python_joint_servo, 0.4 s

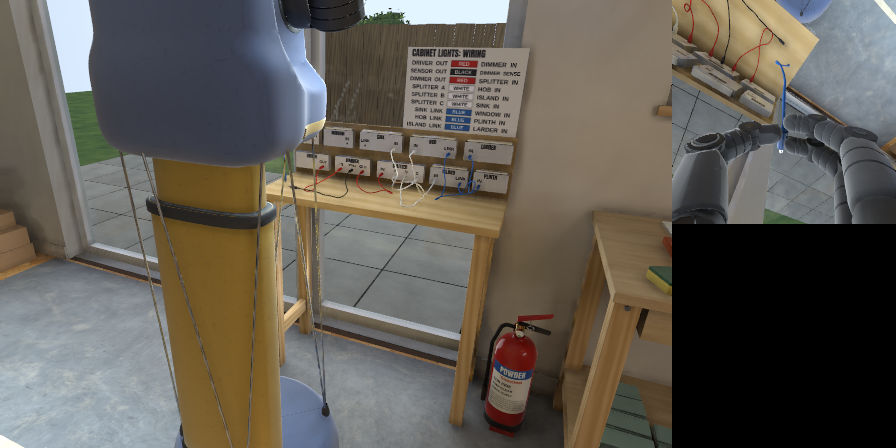R joints 119 2 -106 100 -68 19 71, 677 220 1292, 11 6 -99, -48 88 0, 1, tips 0 -14 159, 15 8 160, -15 11 161. Torso joints 882. Camera -963 -661 1377, 86 34 -37, 38 -93 1
arm.servo_j([2.075, 0.028, -1.849, 1.737, -1.184, 0.337, 1.237])
arm.gripper.move(0.001)
arm.move_thumb(0.000, -0.014, 0.159)
arm.move_index(0.015, 0.008, 0.160)
arm.move_middle(-0.015, 0.011, 0.161)
torso.move(0.882)

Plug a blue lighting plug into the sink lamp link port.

arm.servo_j([2.066, 0.031, -1.852, 1.742, -1.181, 0.327, 1.242])
arm.gripper.move(0.000)
arm.move_thumb(0.000, 0.000, 0.150)
arm.move_index(0.015, -0.002, 0.154)
arm.move_middle(-0.015, -0.002, 0.154)
